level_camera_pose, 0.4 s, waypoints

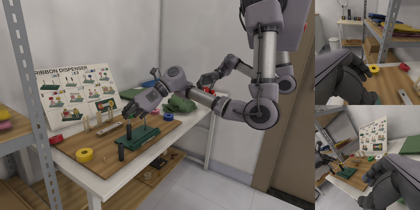R 278 262 994, -22 50 -84, -97 0 25, 29, tips 15 25 125, 22 69 126, 5 69 125, -13 70 122, -33 70 109. L -99 284 658, -58 76 28, 47 3 88, 32, tips 15 -24 125, 23 -71 126, 5 -70 125, -11 -40 65, -27 -38 59. Base. Camera 437, 1 35 94, 100 -3 0
R570565498478550416403500525029t500500500i500500500m500500500r500500500l500500500 L475571414442576528547503588032t500500500i500500500m500500500r500500500l500500500 B500500500

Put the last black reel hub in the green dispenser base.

R570566498m500499500 L485579390423562512517502599034t500501500i500500499m500499500r500500501
